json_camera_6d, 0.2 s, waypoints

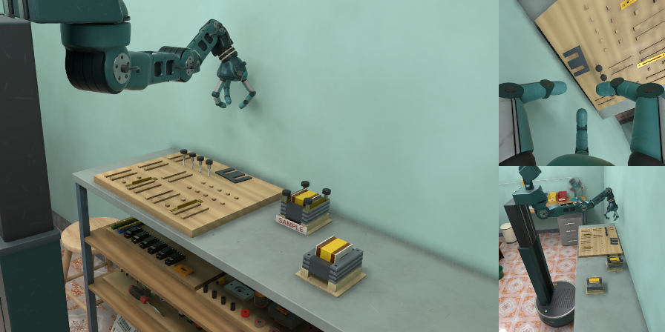R -60 -194 1563, -5 93 36, -97 -13 21, 49, tips 0 -34 140, 28 16 137, -28 16 137. Base. Camera 665, 5 -93 -36
{"arm": {"position": [-0.060, -0.194, 1.563], "rotation": [-0.243, 0.341, -0.908, -0.969, -0.132, 0.210], "gripper": 0.049, "thumb": [0.000, -0.034, 0.140], "index": [0.028, 0.016, 0.137], "middle": [-0.028, 0.016, 0.137]}, "base": [0.000, 0.000, 0.000]}

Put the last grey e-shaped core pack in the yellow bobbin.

{"arm": {"position": [-0.061, -0.187, 1.566], "rotation": [-0.242, 0.341, -0.908, -0.969, -0.132, 0.209], "gripper": 0.032, "thumb": [0.000, -0.031, 0.142], "index": [0.022, 0.012, 0.134], "middle": [-0.022, 0.013, 0.134]}, "base": [0.000, 0.000, 0.000]}
